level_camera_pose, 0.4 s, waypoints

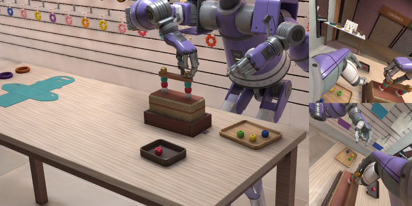R 80 531 1630, 0 100 1, 68 1 -73, 19, tips 15 31 125, 24 65 126, 6 64 126, -10 41 66. L 220 510 1557, -78 57 25, 30 0 95, 22, tips 15 -21 124, 15 -73 125, 6 -43 74, -10 -40 66. Base. Camera 736, -2 36 93, 100 5 0
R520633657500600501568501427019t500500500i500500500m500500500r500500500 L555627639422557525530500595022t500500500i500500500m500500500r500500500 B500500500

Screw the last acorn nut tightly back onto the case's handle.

R520633657500600501570501429000t501510497i499492498m500495498r500500498 Li500501500
